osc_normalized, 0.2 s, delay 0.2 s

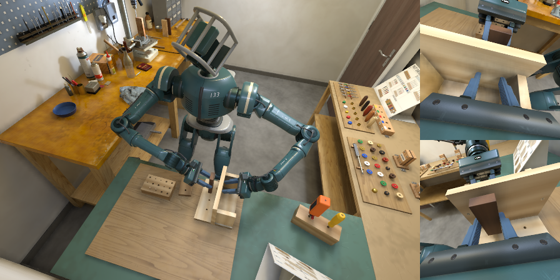R 404 134 125, -3 87 -50, 100 4 0, 39. L 399 212 113, 3 -82 -57, -100 -3 0, 40. Base. Camera 905 227 978, -66 -14 -74, -27 96 5

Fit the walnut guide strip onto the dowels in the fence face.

[-0.002, 0.040, -0.003, -0.006, -0.002, -0.012, 0.47, 0.000, 0.000, 0.000, 0.000, 0.000, 0.000, 0.27, 0.000, 0.000, 0.000]
